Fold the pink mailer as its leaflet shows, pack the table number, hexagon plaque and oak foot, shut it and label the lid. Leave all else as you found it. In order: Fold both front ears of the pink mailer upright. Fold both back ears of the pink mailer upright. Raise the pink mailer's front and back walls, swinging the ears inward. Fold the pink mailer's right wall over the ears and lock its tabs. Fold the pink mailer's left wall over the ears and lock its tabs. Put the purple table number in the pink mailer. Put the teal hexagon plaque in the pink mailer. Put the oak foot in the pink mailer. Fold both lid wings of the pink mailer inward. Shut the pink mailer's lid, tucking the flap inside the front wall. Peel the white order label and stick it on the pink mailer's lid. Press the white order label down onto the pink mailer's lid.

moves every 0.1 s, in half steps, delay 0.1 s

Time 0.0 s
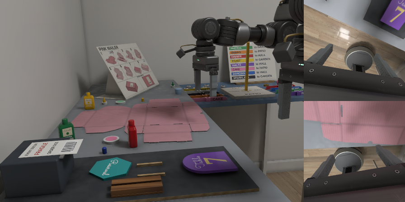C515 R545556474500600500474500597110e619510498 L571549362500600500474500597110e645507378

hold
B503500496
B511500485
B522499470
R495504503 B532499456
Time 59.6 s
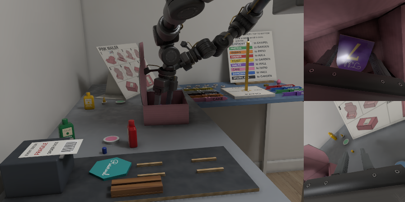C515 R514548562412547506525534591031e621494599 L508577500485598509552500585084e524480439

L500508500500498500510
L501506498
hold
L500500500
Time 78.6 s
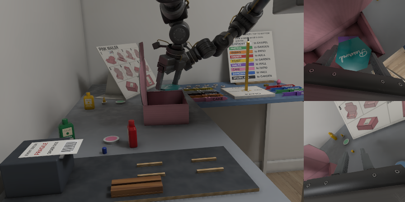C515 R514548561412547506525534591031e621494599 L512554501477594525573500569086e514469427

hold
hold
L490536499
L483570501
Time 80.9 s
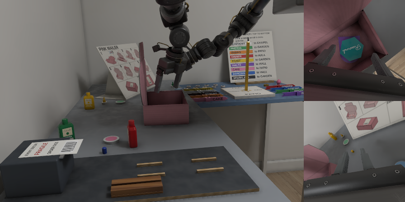C515 R514548562412547506525534591031e621494599 L512555499476594525575501566096e514471427

L500490370481552513500
L499494363481554513500e470470398
L501494364481556513500e477468396
L503494367479556512500e483472394
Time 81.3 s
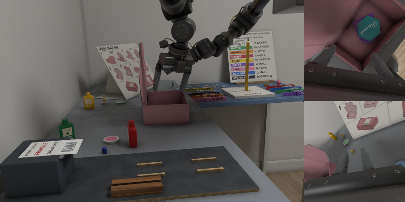C515 R514548561412547506525534591031e621494599 L513553476476594522591515538096e508464408

L501494370482554511500e492474388
L500494368482554511500
L490494367482554511500
L482498371482554511500
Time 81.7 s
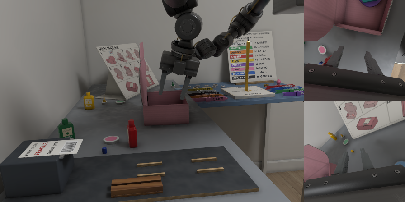C515 R514548562412547506525534591031e621494599 L513551444475595519596527490058e506458384

L469500373481554513500
L460500376481556515500e544484367
L457500379480556517500e552480378
L455502379478556516500e558482390
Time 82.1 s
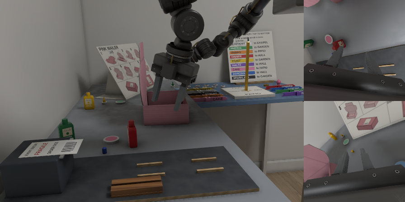C515 R514548562412547506525534591031e621494599 L506551417473595516580531449058e513455355

L453502376474558515500e563488401
L453502378472558514500e561486414
L455502379470558514500e559486428
L455502377467558512500e554488444
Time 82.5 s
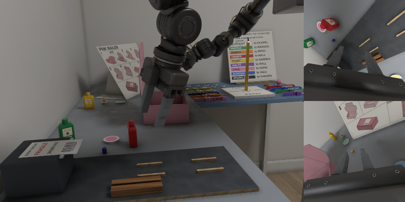C515 R514548562412547506525534591031e621494599 L496551390469594510548525416058e526452333

L453502376462556509500e542490455
L457502384461550504500e534500467
L471500428474532502500e520506483
L490500474e505500497
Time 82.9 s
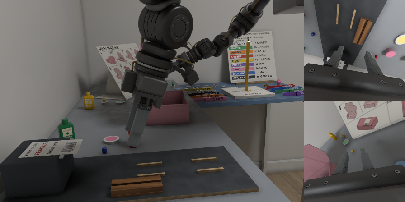C515 R514548562412547506525534591031e621494599 L488552364466594498512502401058e536450322

Le499500502
hold
hold
L502538501
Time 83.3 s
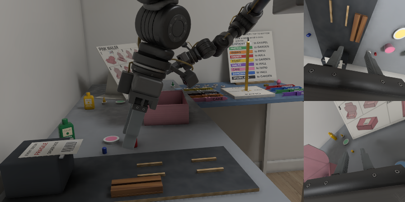C515 R514548562412547506525534591031e621494599 L487552363466594497509500400058e537450321

L502576501
L503590499
L500584500
L502566501
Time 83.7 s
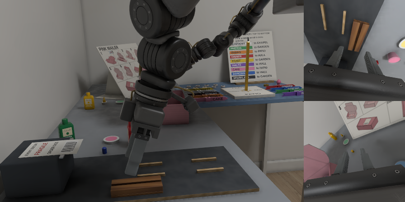C515 R514548562412547506525534591031e621494599 L487567363466594497509500400058e535457325

L502544501
L502526501e489512515
L500514500500498500500e493504508
L500506500e499504502
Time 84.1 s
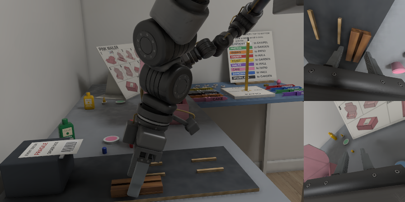C515 R514548562412547506525534591031e621494599 L487576363466594497509500400058e532463329

Le499504502
L500500500
L500500500500500500496
hold
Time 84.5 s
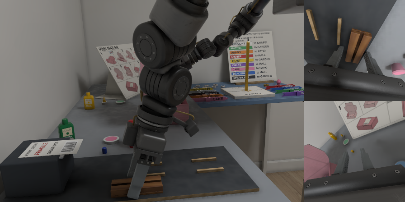C515 R514548562412547506525534591031e621494599 L487577363466594497510500401058e532463329

hold
L500498500500500500496
L500498500500500500496
L500500500500500500496
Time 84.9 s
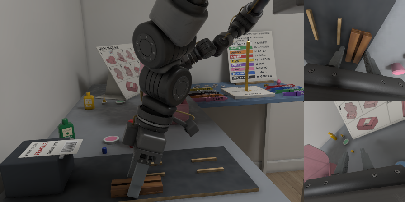C515 R514548562412547506525534591031e621494599 L487576363466594497510500401050e532463329

L500500500500500500496
L500500500500500500496
L500500500500500500496
L500500500500500500496
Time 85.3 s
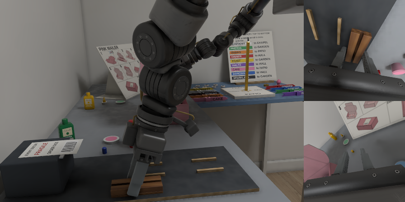C515 R514548562412547506525534591031e621494599 L487577363466594497510500401044e532463329

L500500500500500500496
L500500500500500500496
hold
L500500500500500500496
hold
L500500500500500500505
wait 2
L500496500
L500484500
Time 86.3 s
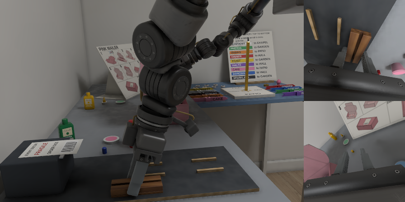C515 R514548562412547506525534591031e621494599 L487577363466594497510500401039e532463329

L500468500
L500440500
L500416500
L502404501
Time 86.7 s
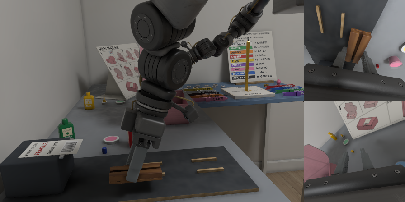C515 R514548562412547506525534591031e621494599 L487569363466594497510500401039e534459326

L502410501e517456478
L500444500e507470490
Le501490498
hold
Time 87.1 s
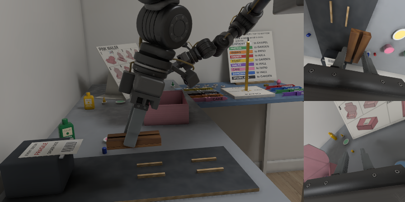C515 R514548562412547506525534591031e621494599 L487552363466594497510500401039e537451322

hold
L518498548501502498500
L537496596501504496500
L543496616501504496500e435502572
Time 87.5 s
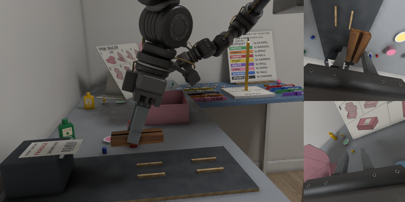C515 R514548561412547506525534591031e621494599 L490552370467594497509501400039e535451323

L542498618502504494500e431500585
L541498616502506494500e432502594
L544500613499506496500
L544498611499504497500
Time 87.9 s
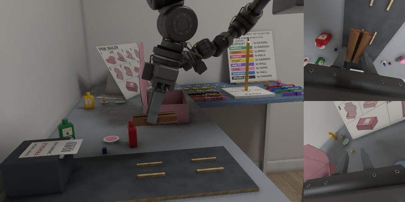C515 R514548562412547506525534591031e621494599 L497551393470595499506501400039e521452340

L542498612499504497500
L541498614
L541498614498502499500e463504648
L537500615498502499500e476498654
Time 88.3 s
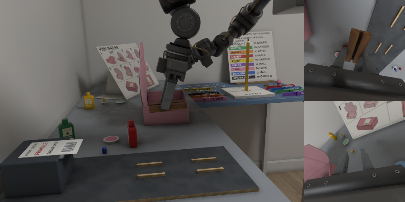C515 R514548562412547506525534591031e621494599 L506551417471596499503500400039e508454367

L531500615497502501500e488486658
L520504615497502501500e501484649
L509506618499504502500
L502508620499504502500
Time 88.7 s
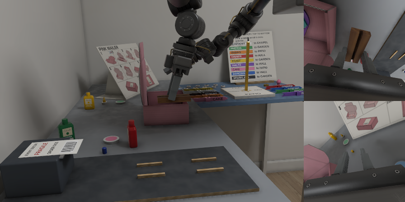C515 R514548562412547506525534591031e621494599 L512551442471596498502498400039e505452401

L496510618501502504500
L493510622505504506500
L494510611504506508500
L498504571505504506500
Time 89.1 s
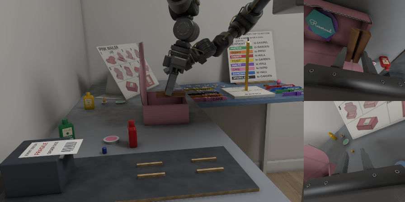C515 R514548562412547506525534591031e621494599 L511554472468595499499499400039e510455424

L499500523
hold
hold
hold
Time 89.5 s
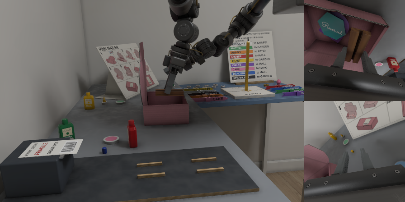C515 R514548562412547506525534591031e621494599 L511554478466594501498500400039e513457431

hold
L491536501
L483574501e511548506
L485586500
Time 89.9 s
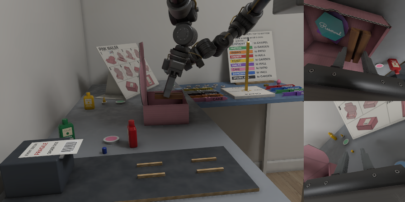C515 R514548562412547506525534591031e621494599 L510557477466594501498500400039e513459430

L494578498
L501562498
L502540501
L502524501
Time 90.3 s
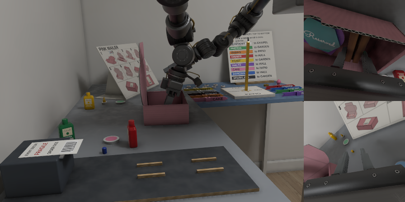C515 R514548562412547506525534591031e621494599 L509575477466594501498500400039e516470431

L500512500500500500510
L500506500
hold
hold
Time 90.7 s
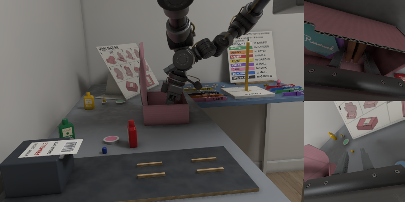C515 R514548562412547506525534591031e621494599 L509577477466594501498500400049e517473432

hold
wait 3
R520496477495488490500 L501458498
R542492455489474482500 L501416498
R553488446489472475500 L504414499
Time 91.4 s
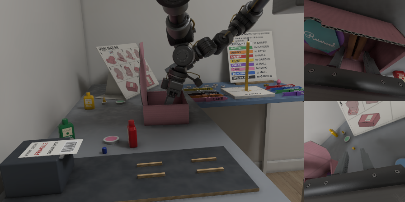C515 R516548560413550503523535591031e621492600 L509574477466594501498500400049e516471431

R556490444490472474500 L509434499e491448503
R554490444494474473500 L509442499
R553492446500476473500 L513446500
R551492447505478472500 L529452495e498460508
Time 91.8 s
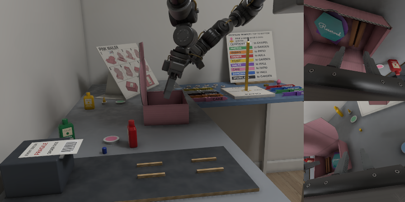C515 R527545548425564483511538592031e623482605 L510558477466594501497500400049e513459431

R551492447510480476500 L547458490e505452523
R551492447515480480500 L557458487e511448531
R547492452516482484500 L552462487e516442536
R530494472511490491500 L532478491e512458527
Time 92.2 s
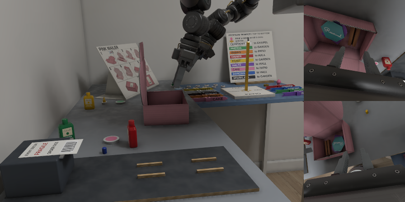C515 R538544537440577478503530595031e615478606 L519548476466594501498500400049e514449435

R512498489506496495500 Le505486512
L500500500
R498502499
hold
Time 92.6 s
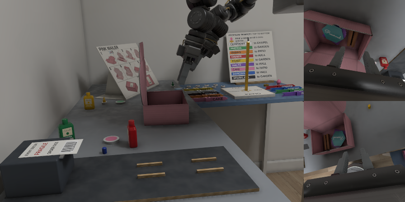C515 R542543533444580479499525597031e611477605 L523546475466594501498500400049e516444438

R500498500
R501488498e496488501 L502490501e500492500
R501474498e497472501 L500474500e500476500
R500460500e497458501 L498458499e500460500
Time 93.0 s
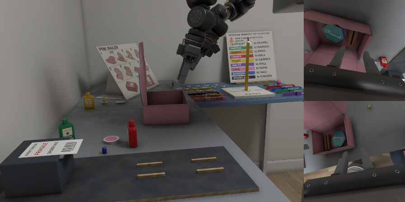C515 R542541533444580479499525597031e610476605 L523544475466594501498500400049e516443438

R500450500e497452501 L501450498e500452500
R501448498e497452501 L503448499e500450500
R501450498e498454499 L503452499e500454500
R500460500e500458500 L500460500e500460500
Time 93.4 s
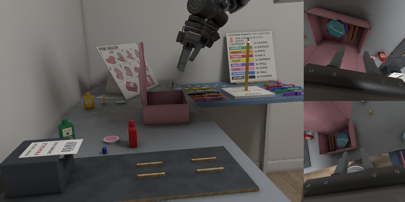C515 R542532533444580479499525597031e610466605 L523534475466594501498500400049e516433438

R500474500e504468499 L500474500e501472503
hold
hold
hold
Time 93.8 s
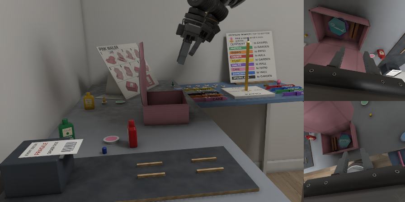C515 R542526533444580479499525597031e610459605 L523529475466594501498500400049e516427438

hold
hold
B500500502
B501500513
B502500531
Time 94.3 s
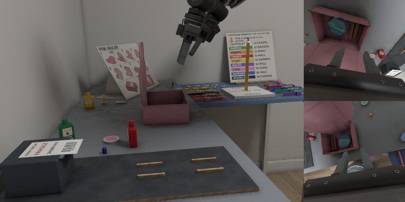C515 R542526533444580479499525597031e610460605 L523529475466594501498500400049e516427438

R497500497 L497500497 B503500549
B503500557
R495500494 L496502492 B503500557
B503500550
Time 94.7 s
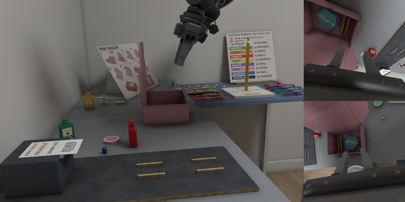C515 R531526521447580472487525596031e589460601 L520529461466594496511500401049e517427423

L504498501 B502500536
B501500518
L502498507
R503498505
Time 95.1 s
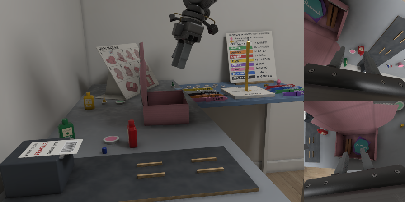C515 R522526509451580466476525594031e571460595 L519529447467594493522500402049e520427410

hold
hold
hold
R483514534492484487519 L489490503515478480491
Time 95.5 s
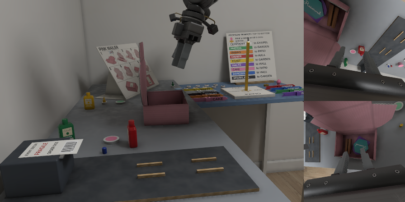C515 R523526510451580466476525594031e572460595 L519529448467594493522500402049e520427410

R464528573483466476500 L475480511532456460500
R454532592473460479500 L464476514541448450500
R452532592468460490500 L462480513546450449500
R452530592465462506500 L460482513551450451500
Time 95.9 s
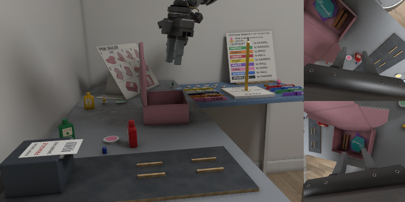C515 R517531522469580449463539584045e578455600 L515525450490599506547510412040e517428393

R451528587464462520500 L458484512553452452500
R441524572471462533500 L459488510552454456500
R427520552478462543500e423524450 L457492509550454461500
R416512528488456551500e396512431 L453496510551454464500
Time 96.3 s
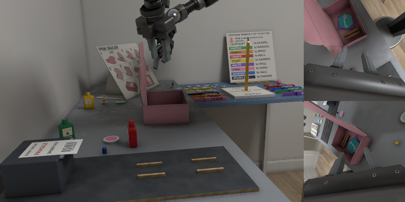C515 R505537540480562424436550558050e574458597 L506522453515589543579516441040e520439369

R409500502500448559500 L446498510556450463500
R415494483510440560500 L443498509558448464500
R429492479518436554500 L443500507558446464500
R452490485518450537500 L457500503542460474500
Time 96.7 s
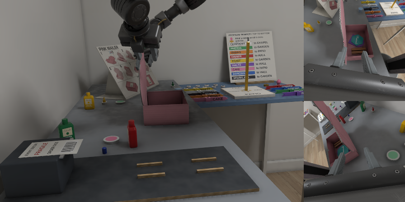C515 R487538543489552415405519524050e550460578 L495521455513560579597508478040e528458356

R479494493509476518500 L480500502521480488500
hold
hold
hold
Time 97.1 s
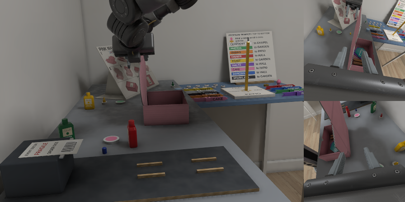C515 R481537540499557418400501502050e541461565 L489521455503542591600498497040e533469353

L501502498
hold
R498498493 L500502494
hold
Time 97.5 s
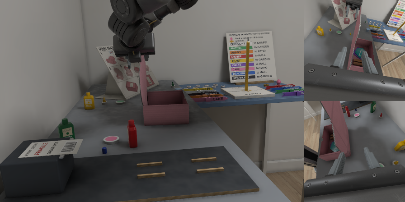C515 R481537541498557418400501503050e541461566 L489521456503542591600499497040e533469353

L502500501
L502500501
hold
hold
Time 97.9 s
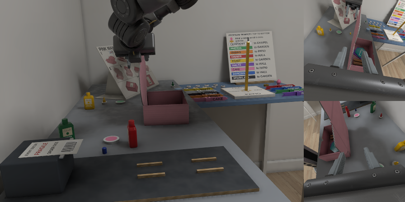C515 R481537540498557418400501503050e541461566 L489522455503542591600499497040e534469353

R500500494 L500510525
R501500490 L500526565
R500500487 L502536587e484520577
R500502487 L503538589500500500484
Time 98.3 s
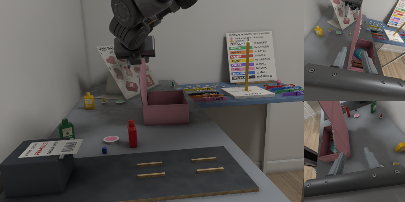C515 R481537539498557418400501503050e541460566 L489524461503542591600499497040e532471359

R500500485 L502532572499500502500
R499498483 L504524552499500502462
R500498481 L502512526
R501500484 L501506509
